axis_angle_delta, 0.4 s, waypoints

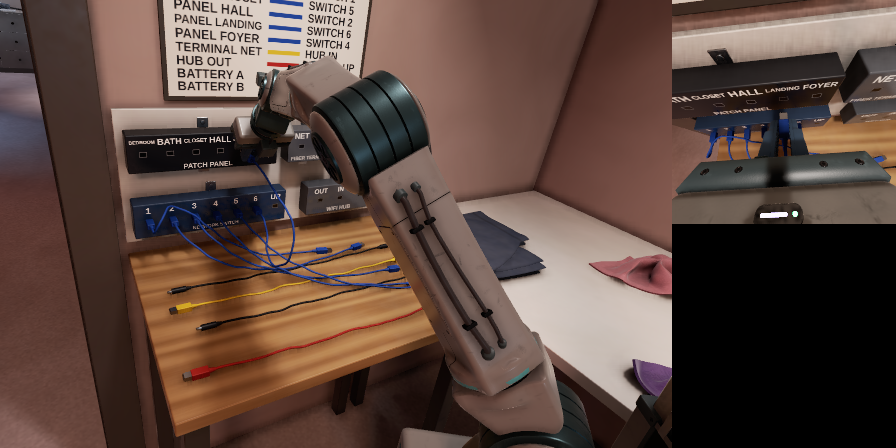R 521 -534 255, 39 -59 -71, -83 -56 0, 14. Base. Camera 301 334 555, 2 -89 -45, -99 -8 11

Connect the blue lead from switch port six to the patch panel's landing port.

position: 0.0 -0.2 -0.2; rotation: 0.36 -0.60 -0.72 0.2; gripper: 0.0
base: 0.0 0.0 0.0
